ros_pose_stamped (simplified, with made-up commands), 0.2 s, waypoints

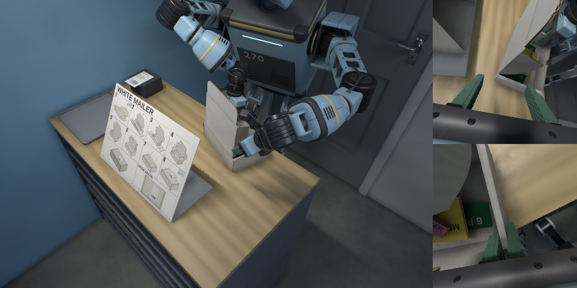R 359 -26 47, 12 -8 -99, -49 -87 1, 9. L 590 160 184, -30 -58 -76, -93 36 9, 70. Base. Camera 1184 434 836, -60 -38 -71, -53 85 -2
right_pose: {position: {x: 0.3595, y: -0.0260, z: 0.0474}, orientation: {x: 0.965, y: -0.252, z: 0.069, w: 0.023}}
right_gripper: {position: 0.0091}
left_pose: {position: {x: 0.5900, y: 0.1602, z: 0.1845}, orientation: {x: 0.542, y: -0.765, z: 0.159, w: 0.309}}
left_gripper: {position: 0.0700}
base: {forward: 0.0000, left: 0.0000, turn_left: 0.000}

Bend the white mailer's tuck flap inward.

right_pose: {position: {x: 0.3683, y: -0.0440, z: 0.0454}, orientation: {x: 0.978, y: -0.197, z: 0.069, w: 0.024}}
right_gripper: {position: 0.0000}
left_pose: {position: {x: 0.5899, y: 0.1601, z: 0.1843}, orientation: {x: 0.545, y: -0.765, z: 0.159, w: 0.304}}
base: {forward: 0.0001, left: 0.0001, turn_left: 0.000}
